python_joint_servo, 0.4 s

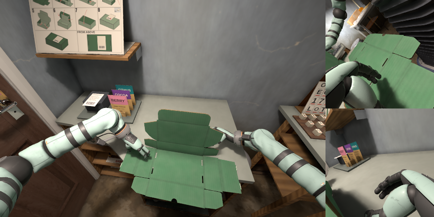R joints 42 46 -41 75 140 -53 7, 536 -125 851, -34 83 -45, 93 37 -2, 33, tips 13 17 105, 18 62 105, 4 62 106. L joints 44 53 -41 98 121 -88 -41, 442 174 831, 3 -1 -100, 26 97 0, 72, tips 12 3 105, 18 -82 105, 3 -81 106. Torso joints 234. Base. Head 8 34. Camera 156 14 1366, 74 11 -67, 14 -99 -2
right.servo_j([0.736, 0.803, -0.720, 1.314, 2.441, -0.918, 0.119])
right.gripper.move(0.033)
right.move_thumb(0.013, 0.017, 0.105)
right.move_index(0.018, 0.062, 0.105)
right.move_middle(0.004, 0.062, 0.106)
left.servo_j([0.767, 0.918, -0.709, 1.716, 2.104, -1.539, -0.709])
left.gripper.move(0.072)
left.move_thumb(0.012, 0.003, 0.105)
left.move_index(0.018, -0.082, 0.105)
left.move_middle(0.003, -0.081, 0.106)
torso.move(0.234)
base.move(0.000, 0.000, 0.000)
head.move(0.138, 0.590)

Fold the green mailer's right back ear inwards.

right.servo_j([0.681, 0.771, -0.668, 1.230, 2.424, -0.879, 0.026])
right.move_thumb(0.013, 0.016, 0.105)
right.move_index(0.018, 0.061, 0.105)
right.move_middle(0.004, 0.062, 0.105)
left.servo_j([0.808, 0.766, -0.806, 1.894, 1.605, -1.295, -0.174])
left.gripper.move(0.076)
left.move_thumb(0.013, 0.005, 0.105)
left.move_index(0.017, -0.084, 0.105)
left.move_middle(0.003, -0.084, 0.106)
